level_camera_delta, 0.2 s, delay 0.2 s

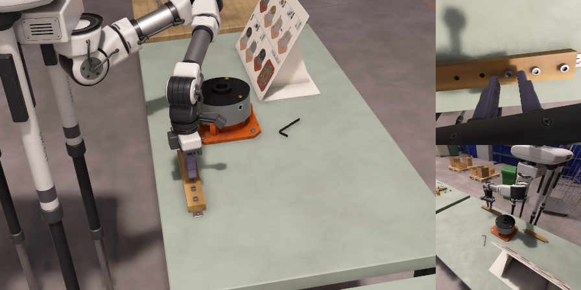R -127 922 1301, 0 100 0, 27 0 -96, 26. Base. Camera 976, -3 55 84, 100 6 0

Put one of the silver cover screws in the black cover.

R500521499500513500474 B500500500
